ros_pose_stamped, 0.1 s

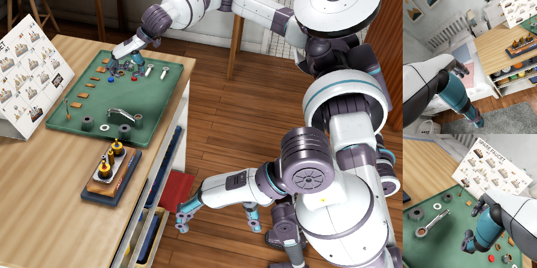R 803 -107 987, -1 5 -100, 99 14 0, 25, tips 24 27 133, 25 90 136, 8 54 92. L 451 679 1228, 1 0 -100, -100 0 -1, 119, tips 21 14 152, 30 -130 154, 6 -130 154. Camera 505 1171 1927, 0 -73 -68, -100 -6 6
right_pose: {position: {x: 0.8030, y: -0.1075, z: 0.9869}, orientation: {x: -0.656, y: -0.754, z: -0.017, w: 0.019}}
right_gripper: {position: 0.0249}
right_thumb: {thumb_x: 0.0244, thumb_y: 0.0267, thumb_z: 0.1332}
right_index: {index_x: 0.0246, index_y: 0.0898, index_z: 0.1363}
right_middle: {middle_x: 0.0082, middle_y: 0.0542, middle_z: 0.0925}
left_pose: {position: {x: 0.4510, y: 0.6792, z: 1.2278}, orientation: {x: -0.707, y: 0.707, z: -0.004, w: 0.001}}
left_gripper: {position: 0.1190}
left_thumb: {thumb_x: 0.0214, thumb_y: 0.0135, thumb_z: 0.1519}
left_index: {index_x: 0.0299, index_y: -0.1296, index_z: 0.1536}
left_middle: {middle_x: 0.0058, middle_y: -0.1301, middle_z: 0.1545}

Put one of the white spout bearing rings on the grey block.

right_pose: {position: {x: 0.8074, y: -0.1592, z: 0.9815}, orientation: {x: -0.670, y: -0.742, z: -0.021, w: 0.022}}
right_gripper: {position: 0.0215}
right_thumb: {thumb_x: 0.0244, thumb_y: 0.0273, thumb_z: 0.1327}
right_index: {index_x: 0.0250, index_y: 0.0879, index_z: 0.1341}
right_middle: {middle_x: 0.0088, middle_y: 0.0542, middle_z: 0.0921}
left_pose: {position: {x: 0.4510, y: 0.6791, z: 1.2285}, orientation: {x: -0.706, y: 0.708, z: -0.003, w: 0.001}}
